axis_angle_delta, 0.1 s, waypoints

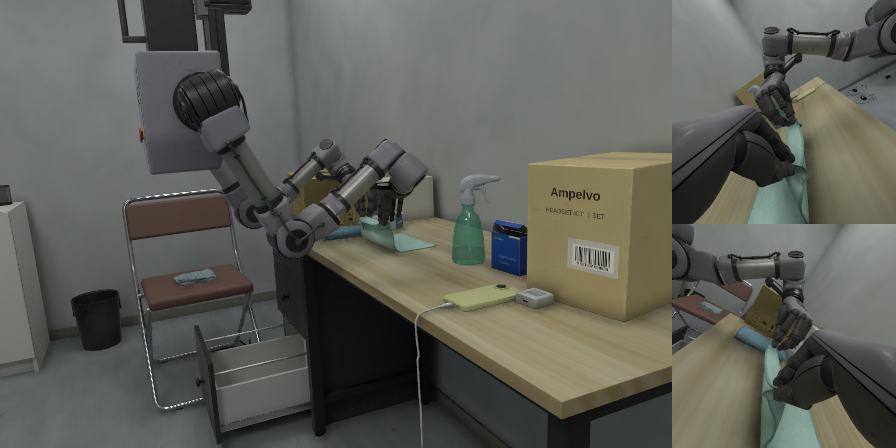R 501 -57 842, 1 38 -93, 23 90 37, 0, tips 13 37 125, 21 51 126, 5 52 125, -11 47 121, -28 48 110. L 501 69 842, 1 -38 -92, -22 90 -37, 0, tips 14 -38 125, 21 -50 126, 5 -54 125, -11 -46 121, -28 -48 110. Base. Camera -122 -1295 1108, 36 91 -19, 93 -37 -6

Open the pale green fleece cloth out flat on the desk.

right position: -1.7 0.0 -1.4; rotation: -0.67 0.50 -0.55 2.9; thumb: 0.3 2.0 -0.7; index: -0.1 -0.9 -0.4; middle: 0.0 -0.2 -0.2; ring: 0.0 0.0 0.0; little: 0.0 0.1 0.0
left position: -1.7 0.0 -1.4; rotation: 0.64 0.48 0.60 3.5; thumb: 0.3 -1.8 -0.7; index: -0.1 1.0 -0.3; middle: 0.0 0.4 -0.2; ring: 0.0 -0.1 0.1; little: 0.0 -0.1 0.0
base: -0.1 0.0 0.0
